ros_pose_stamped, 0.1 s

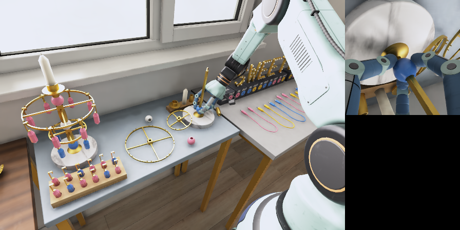R 491 -161 51, 10 53 -84, 14 83 54, 23, tips 0 -17 145, 17 11 146, -18 11 147. Base. Camera -16 363 574, 63 -46 -62, -54 -84 7
pose: {position: {x: 0.4915, y: -0.1611, z: 0.0512}, orientation: {x: 0.083, y: 0.956, z: 0.279, w: 0.027}}
gripper: {position: 0.0230}
thumb: {thumb_x: 0.0000, thumb_y: -0.0169, thumb_z: 0.1452}
index: {index_x: 0.0173, index_y: 0.0112, index_z: 0.1459}
middle: {middle_x: -0.0181, middle_y: 0.0106, middle_z: 0.1465}
base: {forward: 0.0000, left: 0.0000, turn_left: 0.000}

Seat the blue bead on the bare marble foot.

pose: {position: {x: 0.4839, y: -0.1597, z: 0.0512}, orientation: {x: 0.083, y: 0.956, z: 0.280, w: 0.026}}
gripper: {position: 0.0085}
thumb: {thumb_x: 0.0000, thumb_y: -0.0055, thumb_z: 0.1396}
index: {index_x: -0.0024, index_y: 0.0004, index_z: 0.1346}
middle: {middle_x: 0.0028, middle_y: -0.0003, middle_z: 0.1348}
